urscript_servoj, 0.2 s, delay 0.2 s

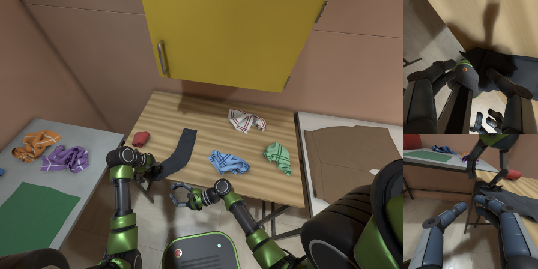R joints -18 -17 95 72 -80 -13, 367 80 800, 48 85 -21, 87 -42 26, 14, tips 0 -16 145, 12 15 147, -12 15 147. L joints 2 -2 110 30 -91 121, 464 191 805, -5 9 -99, 46 -88 -10, 56, tips 0 38 145, 12 -35 146, -12 -35 146. Torso joints 600. Base. Head -9 54. Camera 103 -11 1596, 57 -9 -81, -15 -99 0
servoj([-0.3208, -0.2962, 1.6609, 1.2650, -1.3975, -0.2269]) # right
rq_move(227) # right
set_thumb([0.000, -0.016, 0.145]) # right
set_index([0.012, 0.015, 0.147]) # right
set_middle([-0.012, 0.015, 0.147]) # right
servoj([0.0344, -0.0395, 1.9209, 0.5297, -1.5894, 2.1104]) # left
rq_move(142) # left
set_thumb([0.000, 0.038, 0.145]) # left
set_index([0.012, -0.035, 0.146]) # left
set_middle([-0.012, -0.035, 0.146]) # left
set_torso([0.600])
set_base([0.000, 0.000, 0.0000])
set_head([-0.1517, 0.9508])

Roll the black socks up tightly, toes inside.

servoj([-0.3208, -0.2961, 1.6618, 1.2648, -1.3978, -0.2256]) # right
set_thumb([0.000, -0.017, 0.146]) # right
servoj([0.0528, -0.0606, 1.9403, 0.5287, -1.6036, 2.0949]) # left
rq_move(146) # left
set_thumb([0.000, 0.036, 0.145]) # left
set_base([0.000, 0.000, 0.0004])
set_head([-0.1517, 0.9495])
